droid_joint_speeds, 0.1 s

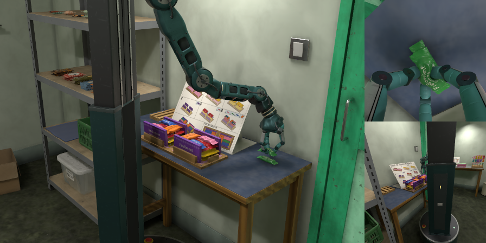R joints -35 20 59 -32 -50 -127, 479 221 53, 1 0 -100, -100 7 -1, 19, tips 0 -17 152, 14 8 152, -17 10 152. Torso joints 824. Base. Camera 614 -1329 730, -30 89 -34, 95 32 1

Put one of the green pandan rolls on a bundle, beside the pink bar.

[-0.01, -0.01, 0.02, 0.00, -0.01, 0.00, 0.89, 0.000, 0.000, 0.000, 0.000, 0.000, 0.000, 0.000, 0.000, 0.000, 0.000, 0.000, 0.000, 0.00]
